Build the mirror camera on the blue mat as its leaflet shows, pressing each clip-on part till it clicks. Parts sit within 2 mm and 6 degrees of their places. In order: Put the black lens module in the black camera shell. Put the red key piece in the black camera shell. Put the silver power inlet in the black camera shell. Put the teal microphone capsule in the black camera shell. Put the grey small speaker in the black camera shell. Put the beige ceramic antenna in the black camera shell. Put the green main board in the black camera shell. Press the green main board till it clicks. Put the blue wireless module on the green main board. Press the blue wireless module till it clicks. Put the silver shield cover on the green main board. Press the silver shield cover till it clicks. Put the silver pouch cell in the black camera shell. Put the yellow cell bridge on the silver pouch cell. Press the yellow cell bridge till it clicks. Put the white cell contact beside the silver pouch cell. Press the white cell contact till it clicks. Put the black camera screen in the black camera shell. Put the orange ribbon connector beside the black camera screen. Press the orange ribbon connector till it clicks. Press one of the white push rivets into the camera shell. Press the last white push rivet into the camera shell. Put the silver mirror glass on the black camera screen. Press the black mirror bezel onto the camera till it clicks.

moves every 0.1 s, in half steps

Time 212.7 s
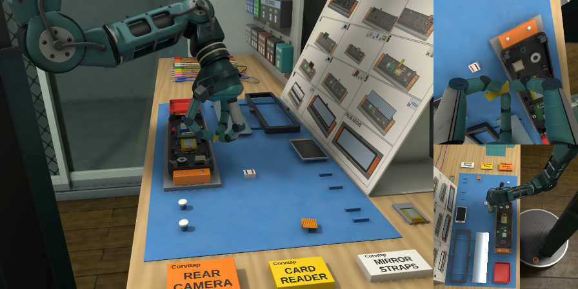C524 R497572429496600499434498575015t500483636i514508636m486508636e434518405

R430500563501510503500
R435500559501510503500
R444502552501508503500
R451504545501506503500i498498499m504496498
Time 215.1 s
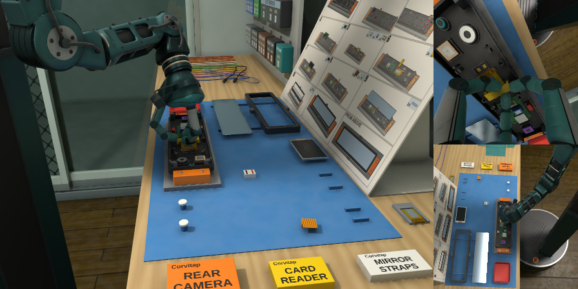C524 R479581445495600500442497581015t500484636i513508636m487508637e432518407

Ri499498500m504496497
Ri499498500m503496497
R498500499t500502499i500499500m502498499
Rt500500501m501500500
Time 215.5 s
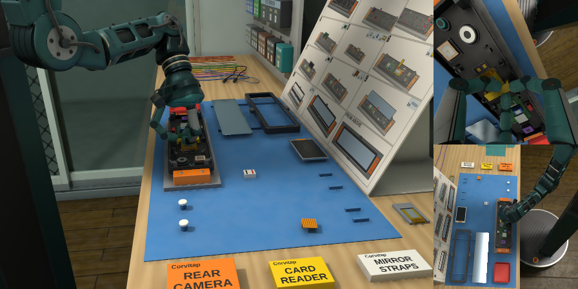C524 R479581445495600500442497581015t500484636i513508636m486508637e432518407

R498500499t500499500i501501500m499500500
R498498499t500498500i502501500m498501500
R498496499t500497500i503502500m498501500
R500492500t500498500m498501500
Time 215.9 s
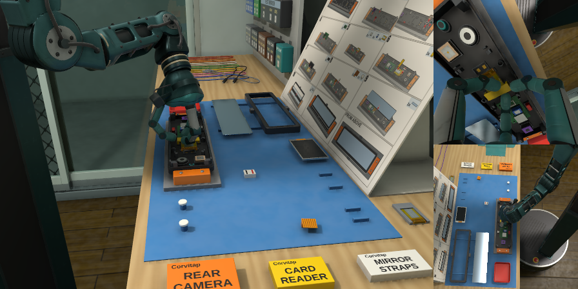C524 R478580445495600500442497581020t500481637i515509636m485509637e431519407

R502490501m498501500
R502490501
hold
R500498500
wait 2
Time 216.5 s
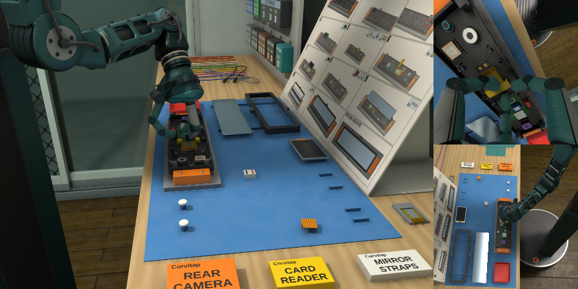C524 R479579445495600500442497581022t500480636i516509636m483510637e431519407

R504500500501500498500t500503500i498499500m503498499
R511500502500500496500t500505500i496498500m505497499
R518500502499500494500t500505500
R520502503500500493500t500504500i496498500m504498500
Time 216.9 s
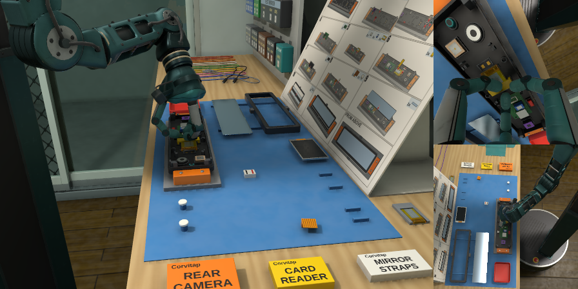C524 R481579445498600500442499581014t500485636i514508636m487507636e432518407

R513504501t500504500i496498500m504498500
R506504499t500504500i496498500m504498500
R503504499t500504500i496498500m504498500
R500504500t500504500i496498500m504498500
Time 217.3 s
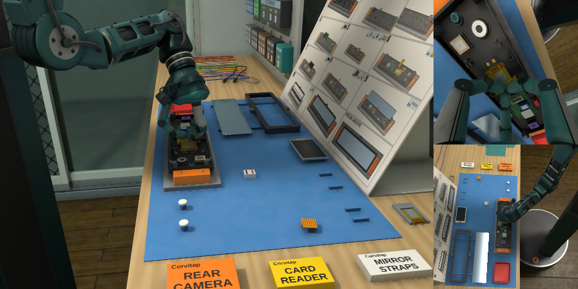C524 R483579445500600500442500581004t500490636i509505636m491505636e432518407

R499508502t500505500i496498500m504498500
R499512502t500505500i496498500m504498500
R500514500t500502498i498499498m503499498
R498518499t500504497i494496496m506496496
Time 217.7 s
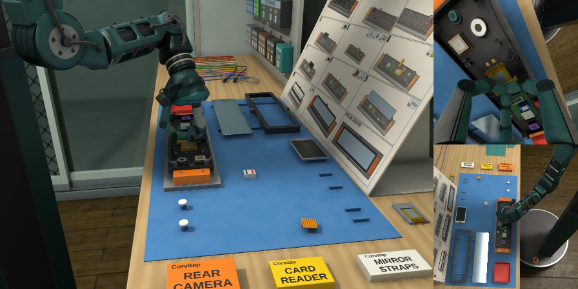C524 R483580445500600500442500581000t500492637i508505637m493504637e433518408

R498522499t500506495i491495493m509495493
R498524499t500507496i490494494
R500524500
hold
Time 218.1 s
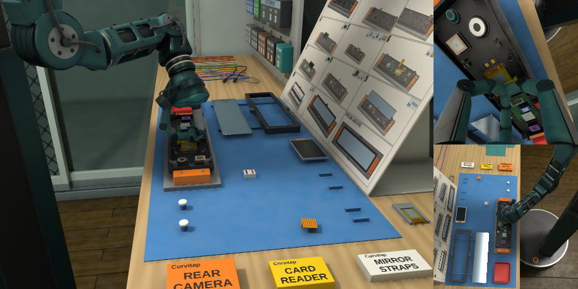C524 R483581445500600500442500581000t500493634i507504634m494504634e433518408

hold
R498514499t500504498i493496496m507496496
R498506499t500497500i500500499m500500499
R498490499t500489502i508505502m492505502
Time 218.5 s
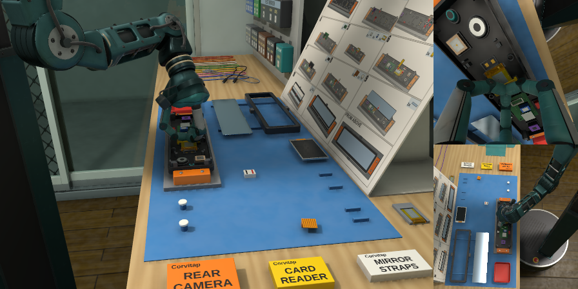C524 R483581445500600500442500581000t500493634i507504634m494504634e432518408

R498474499t500487502i511506502m489507502
R498468499
R498474499
R500482500
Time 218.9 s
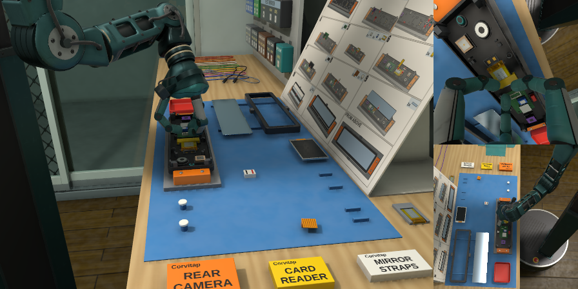C524 R483575445500600500442500581022t500480636i517510636m483510636e432518407

R502490501
R502494501
hold
hold
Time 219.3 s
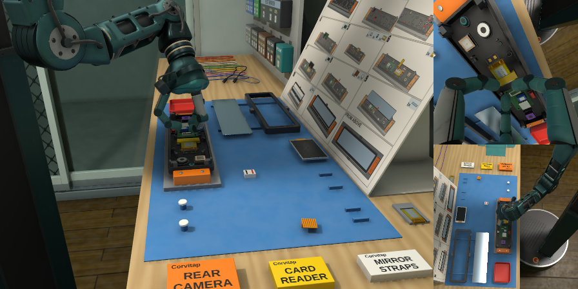C524 R483574445500600500442500581024t500480636i517510636m483510636e432518407

hold
R506500494500498500500t500495500i505503500m495503500
R514500490500494500500t500494500
R524500480500488500500
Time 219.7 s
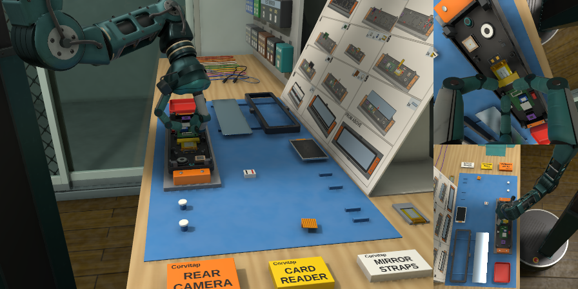C524 R484574444500600500440500580031t500476636i521512636m479512636e432518407

R535500470500484500500
R546500460501478498500
R555500454501472498500
R561500448500470500500
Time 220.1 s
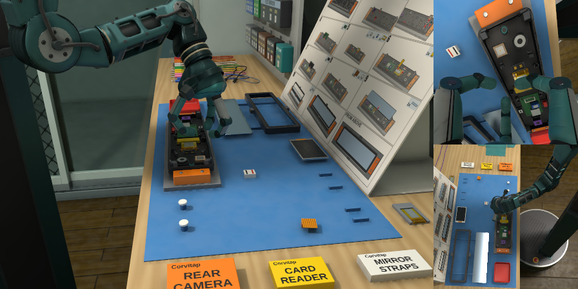C524 R494574436499600500428499569035t500474636i522513636m478513636e432519404

R564500446498470499500
R562502449499470497500
R555504454501474498500
R545510462501478498500
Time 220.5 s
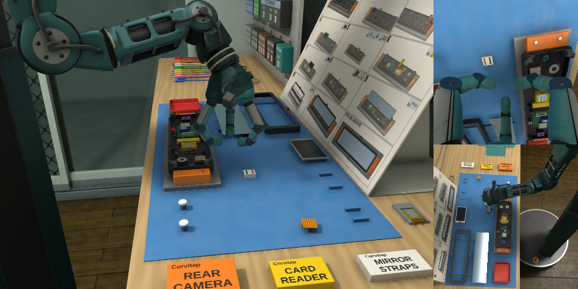C524 R507574425499600500414499552035t500474636i522513636m478513636e434519403

R538514469499482497500
R528516478499486497500
R522516483500490500500
R515512488500494500500
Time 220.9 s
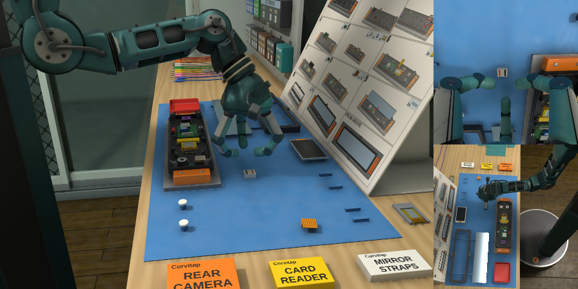C524 R514578419499600500409499542035t500474636i522513636m478513636e437518403

R507508493499496497500
R502504497
R501502498500500500500
R500500500
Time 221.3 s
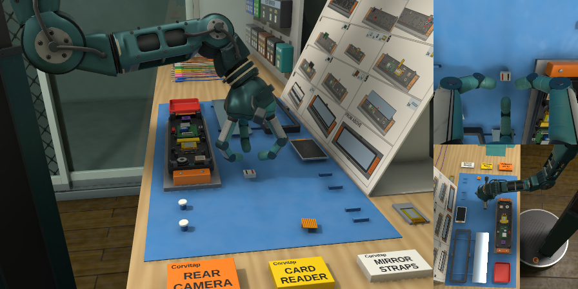C524 R515579418500600500408500540035t500474636i522513636m478513636e437518403

hold
hold
R500506500
R500514500
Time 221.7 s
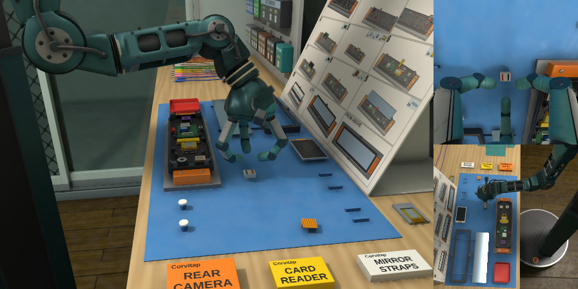C524 R515579418500600500408500540035t500474636i522513636m478513636e437518403

R500522500
R502528501500502500500
R502528501
R500522500
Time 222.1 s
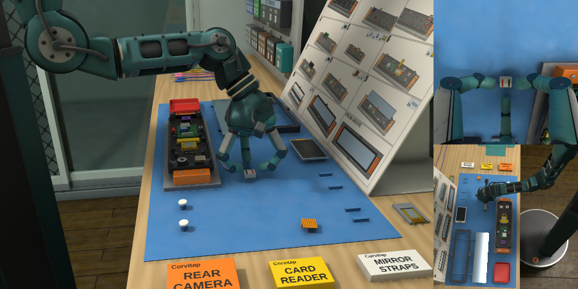C524 R515585418500600500409500541035t500474636i522513636m478513636e438518403

R500516500
R500510500
hold
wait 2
Rt500506500i496498500m504497500
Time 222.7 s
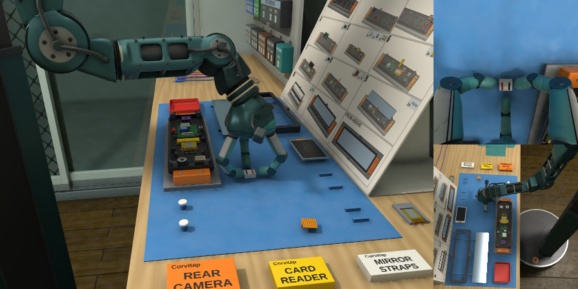C524 R515587418500600500409500541035t500474636i522513636m478513636e438518403

hold
Rt500505500i496498500m504497500
Rt500503500i496498500m504497500
Rt500503500i496498500m504497500
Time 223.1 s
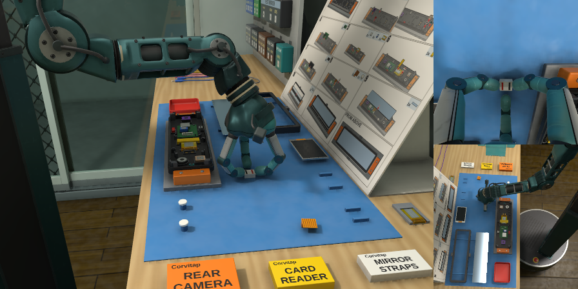C524 R515587418500600500409500541025t500479637i519511637m482510637e438518403

Rt500498500i500500499m504497500
Ri500500499m504497500
Rm504497500
Rm505497500
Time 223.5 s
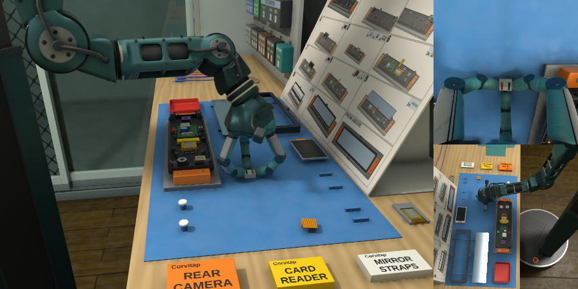C524 R515587418500600500409500541022t500478637i518511636m488507637e438518403

Rt500503499i498499499m502499498
Rt500505498i495497498m503498497
Rt500505500i496498500m501499500
Rt500502499i498499499m501499500
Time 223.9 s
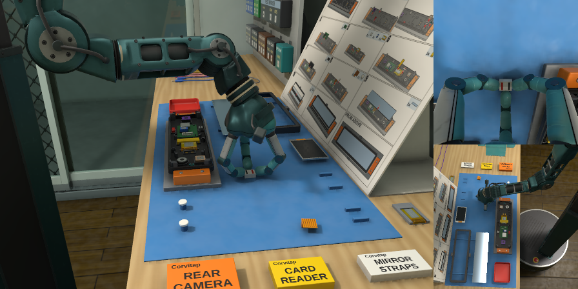C524 R515587418500600500409500541018t500479637i518510637m491505635e438518403

Rt500504498i495497497m503498499
Rt500505496i493496495m506497496
hold
R500496500t500504498i495497497m503498498
R500488500
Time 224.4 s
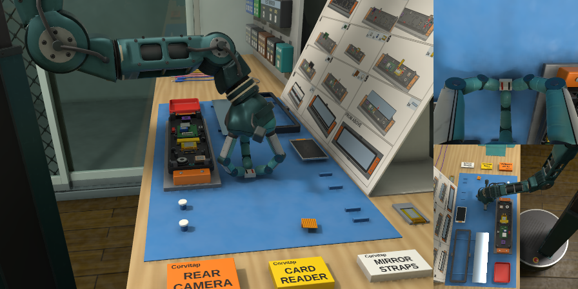C524 R515586418500600500409500541018t500479637i518510637m491505635e438518403

R499474502
R499458502t500504497i495497496
R483448508
R458448521498500499500
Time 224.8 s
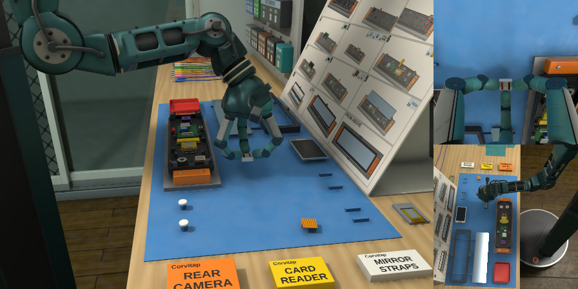C524 R514578419500600500409500541018t500479637i518510636m491505635e436518403

R437460534497500501500
R422476541497498501500t500505497i494496496m504498497
R419490543497498501500i493496496m505498497
R422498541
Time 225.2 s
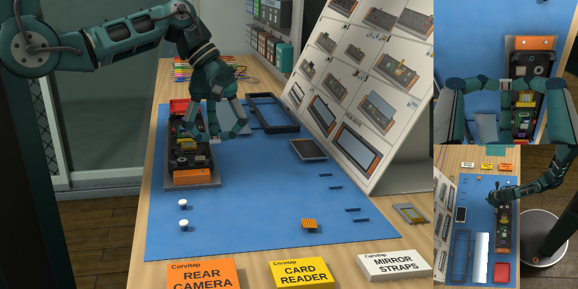C524 R496572429501600498408502540018t500479637i518510636m491505635e426519399

R433502536499500502500
R444504529499500502500i492496495
R458512521
R474522515499500502500
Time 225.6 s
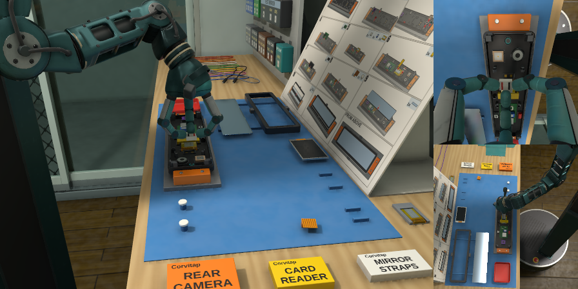C524 R485574435501600497408502540018t500479637i518510636m491505635e423519396

R489526507i493496496m504498498
R496520502t500504497i495497496m503499498
R499512502m503499498
Rm503499498
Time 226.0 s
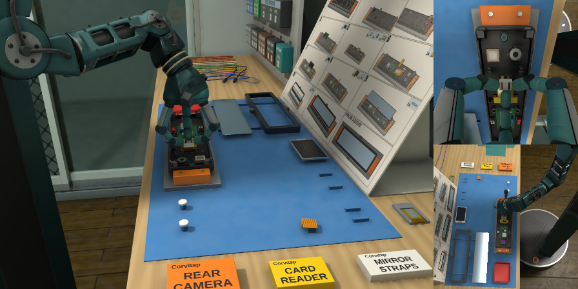C524 R484578435500600496408502540018t500479636i518510636m491505636e423519396

Ri494497497m503499498
hold
hold
R501504498503498499500
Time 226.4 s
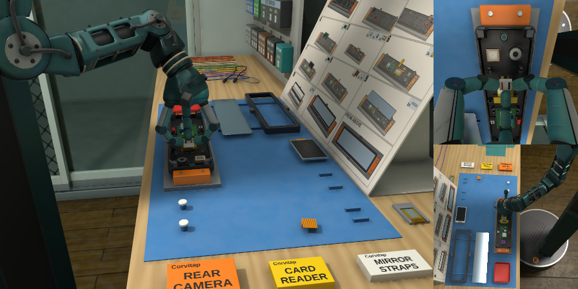C524 R484578435500600497408502540018t500479636i518510636m491505636e423519396

R501508498504498500500
R501512498504500500500
R500514500
R500512500
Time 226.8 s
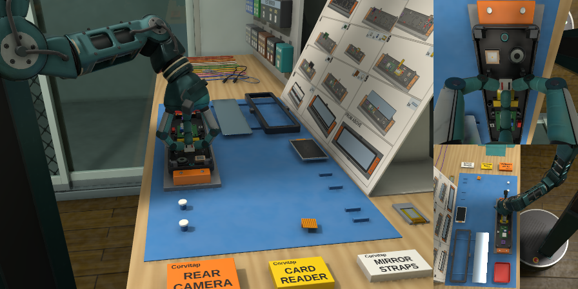C524 R484580435500600499408501539018t500479636i518510636m491505636e422519395

R500506500
R500502500
R499500502
hold
Rt500504498m503500499
Rm503500499
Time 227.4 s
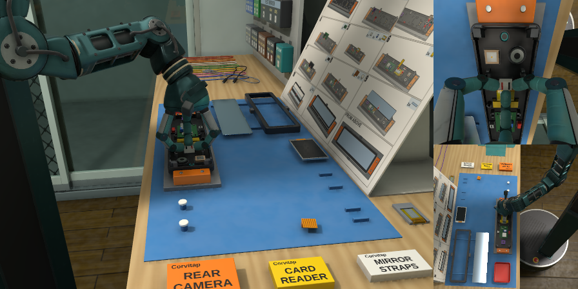C524 R484581435500600499408501539018t500479636i518510636m491505636e422519395

Rm503500499
Rt500503498i496498497m502500498
Rt500501499i499499499m501500499
Rt500499500i501500500m499500500
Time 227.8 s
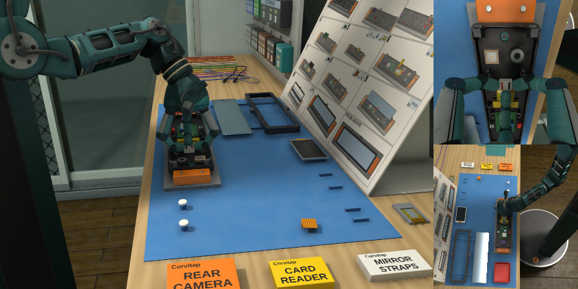C524 R484581435500600499408501539018t500479636i518510636m491505635e422519395

Rt500498500i501501500m499501500
Rt500497500i502501500m498501500
R500498500t500494500i506503500m490506501
Rt500497500i504502500m488507501
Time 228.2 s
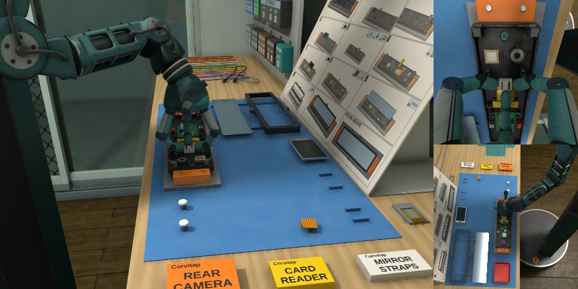C524 R484581435500600499408501539022t500477636i519511636m490506635e422519395

Rt500499500i502501500
Ri499500500
hold
hold
hold
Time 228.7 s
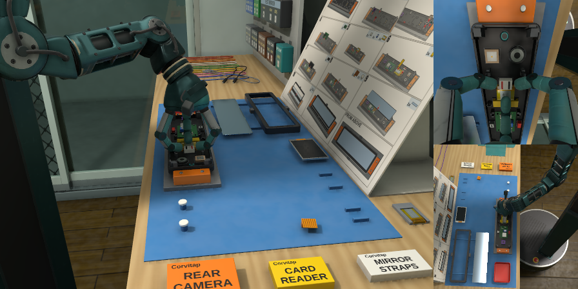C524 R484581435500600499408501539034t500475636i522513636m479512636e422519395

hold
R500496500
R500490500
R500490500
R500492500
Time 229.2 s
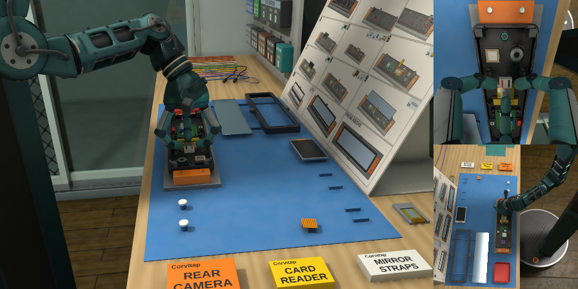C524 R484579435500600499408501540034t500475636i522513636m479512636e422519395

R500494500
hold
hold
hold
R500500500500498500500t500506500i496498500m504498500
